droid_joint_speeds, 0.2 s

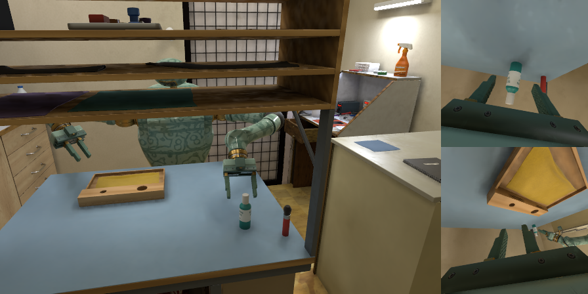R joints 94 102 -65 123 138 -63 -13, 471 -358 161, 52 55 -65, -72 69 0, 31. L joints 106 40 -92 95 65 -67 80, 728 183 81, 76 -10 -64, 13 99 0, 76. Torso joints 174. Base. Camera 1502 -35 544, -92 18 -35, 19 98 -1

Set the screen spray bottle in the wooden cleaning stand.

[0.00, 0.01, 0.00, 0.01, 0.00, 0.00, 0.00, 0.72, -0.10, -0.28, 0.03, -0.62, 0.04, 0.30, -0.38, 0.38, 0.000, 0.000, 0.000, 0.00]
